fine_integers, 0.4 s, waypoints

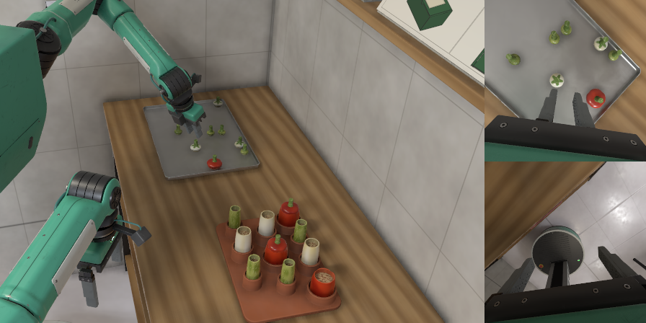R 396 -150 1040, 0 0 -100, 0 -100 0, 110. L 381 560 947, 17 33 -93, 89 -45 0, 28. Base. Camera 767 -844 1854, -13 81 -57, 98 19 5
39598,-14954,103999,31411,-3,-30,11000,38142,56007,94671,-24774,-15216,-4800,2755,0,0,0

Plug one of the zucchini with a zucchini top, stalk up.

39650,-14974,103977,31422,-1,-37,11000,29503,67170,93060,-24889,-15002,-4770,2755,-7,1,-1
